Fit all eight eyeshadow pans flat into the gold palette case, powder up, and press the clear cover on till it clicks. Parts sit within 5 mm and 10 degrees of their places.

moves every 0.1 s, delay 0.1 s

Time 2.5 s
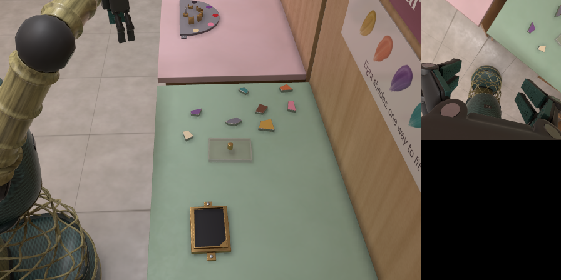C545 R425688565499600500539500408112e413623445

hold
B504500498
B516500492
B531500485
B543499479
B551499475
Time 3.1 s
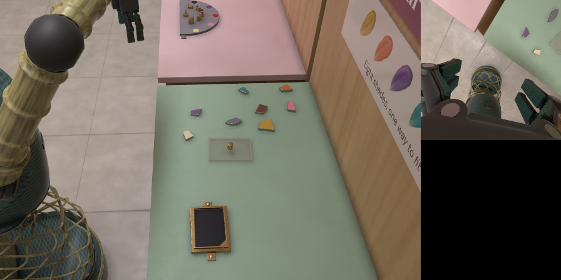C545 R436688565500600500536500407112e418623446

R500499499 B556499474
B555499474
B550499476
B540499481
B527500488
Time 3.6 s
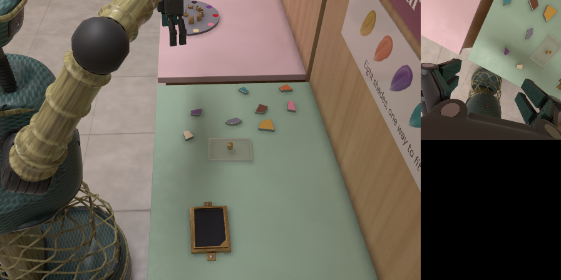C545 R470688562499600500527500404112e440623445

R497499501
hold
hold
hold
hold
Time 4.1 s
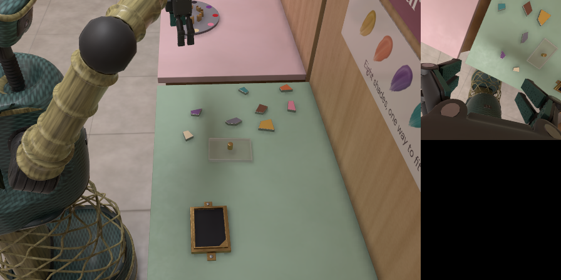C545 R475688561500600500526500403112e445623444

R503502502500502500460
R507505504500505500460
R517513506500509500460
R526520509500513500460
R534526512500517500462e511506521
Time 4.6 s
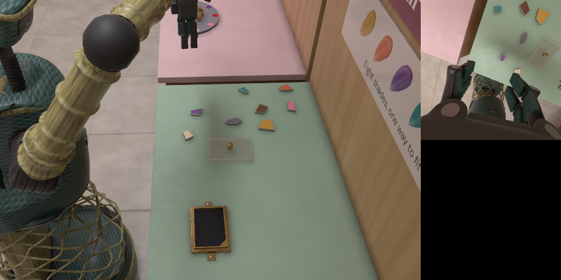C545 R480692564499600500516500401066e446623447

R538532515500520499500e514509525
R541540515500522499500e515511528
R541546515500522499500e517513530
R542552515500522499500e519516532
R542556515500522499500e520519533
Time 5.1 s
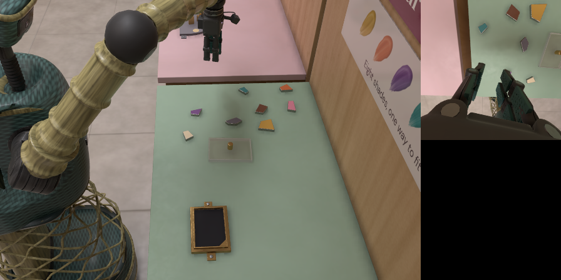C545 R501713572499600500477500403036e454629462

R542554515501522499500e520522534
R541549515501521499500e519523533
R537541514500520499500e517523531
R532535512500517499500
R524529509501513498500
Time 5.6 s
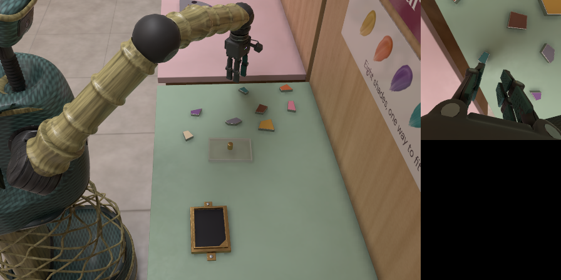C545 R523740580499600499441499420036e465641480

R517522506501509498500
R508514503500505499500
R502508501
R500503501
hold
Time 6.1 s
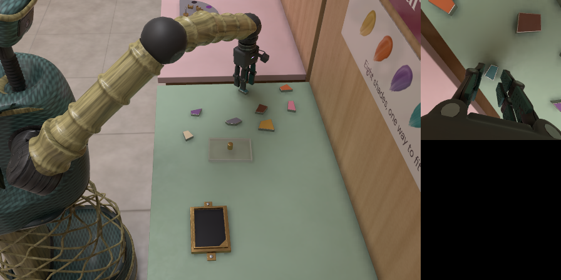C545 R529749582500600500432500427036e468647488

hold
hold
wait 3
R500505499
R501510499500499500500
R501512499e506506498
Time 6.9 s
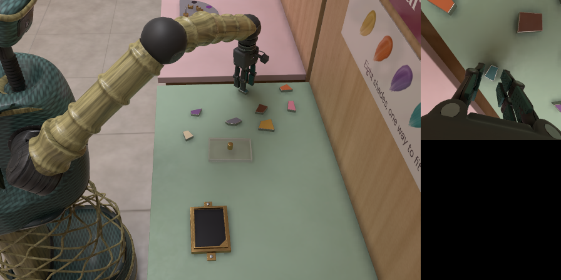C545 R530752582500600500432500426036e469648488

R501511499
R501508499
R500506500
hold
R500501500
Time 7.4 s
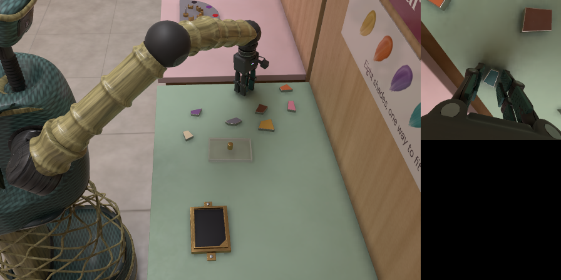C545 R530756582500600500432500426036e471650488

hold
hold
R500500500500500500485
hold
hold
hold
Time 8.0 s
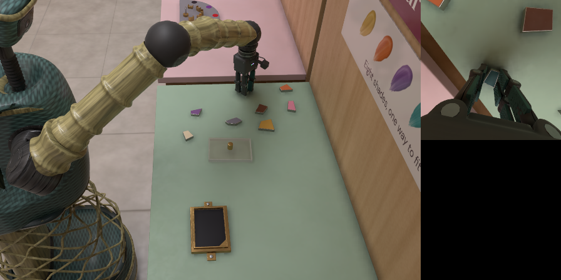C545 R530756582500600500432500426025e471650488

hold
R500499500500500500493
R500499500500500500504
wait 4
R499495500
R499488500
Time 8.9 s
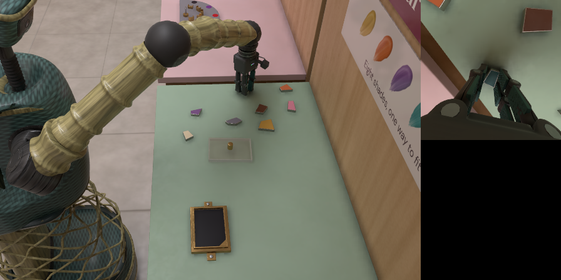C545 R530756582500600500432500426025e470650488

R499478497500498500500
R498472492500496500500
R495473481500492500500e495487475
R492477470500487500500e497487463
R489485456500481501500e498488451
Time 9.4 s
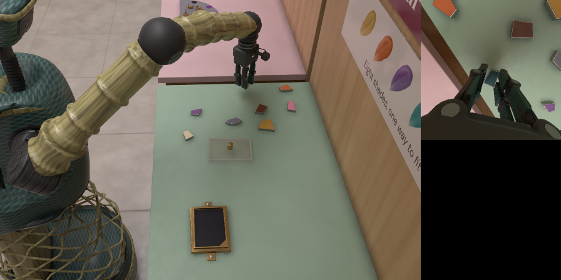C545 R529743576501600500440500420025e468643477

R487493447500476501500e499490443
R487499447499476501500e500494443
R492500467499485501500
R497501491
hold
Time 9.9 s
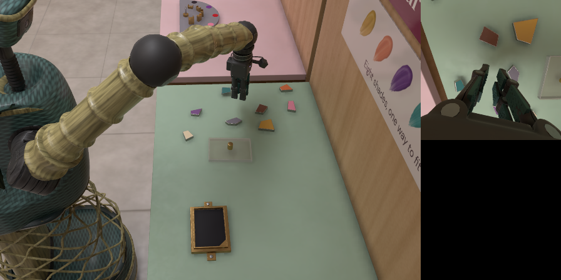C545 R524740554500600501470501405020e467640455

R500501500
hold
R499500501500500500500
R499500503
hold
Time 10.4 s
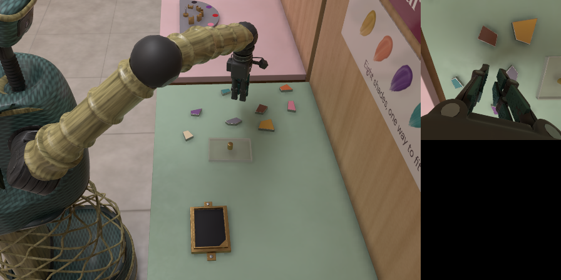C545 R523741554500600500470500405020e467640456

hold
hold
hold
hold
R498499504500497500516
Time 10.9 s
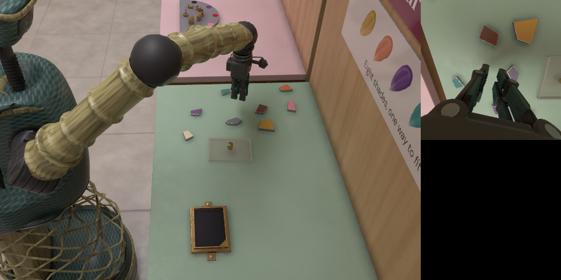C545 R523741554500600500470500405020e467640456

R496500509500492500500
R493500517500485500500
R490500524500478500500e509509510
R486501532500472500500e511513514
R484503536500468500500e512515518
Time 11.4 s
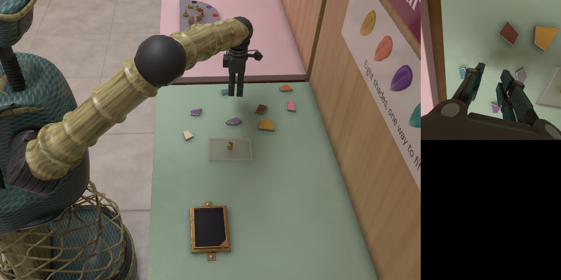C545 R520740563500600500497500400036e470642459

R485507536500468500500e513516520
R487512532500472500500e513516519
R490517523500478500500
R493519515500486500500
R496514508501493500500
